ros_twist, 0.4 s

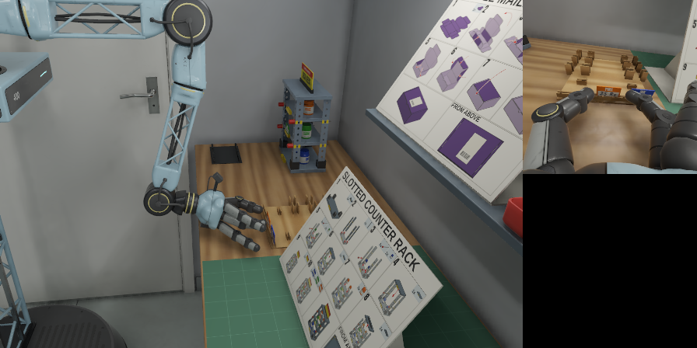R 734 -37 842, 97 -4 -25, -2 -100 7, 55, tips 0 -40 176, 30 125 157, 0 38 178, -30 125 157. Base. Camera 568 -1069 1509, 15 88 -45, 99 -15 3

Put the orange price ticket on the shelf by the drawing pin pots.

twist: {linear: {x: 0.046, y: 0.002, z: -0.018}, angular: {x: 0.00, y: 0.00, z: 0.00}}
gripper: {position: 0.054}
thumb: {thumb_x: 0.000, thumb_y: 0.000, thumb_z: 0.000}
index: {index_x: 0.000, index_y: 0.000, index_z: 0.000}
middle: {middle_x: 0.000, middle_y: 0.000, middle_z: 0.000}
ring: {ring_x: 0.000, ring_y: 0.000, ring_z: 0.000}
cmd_vel: {linear: {x: 0.000, y: 0.000}, angular: {z: 0.000}}
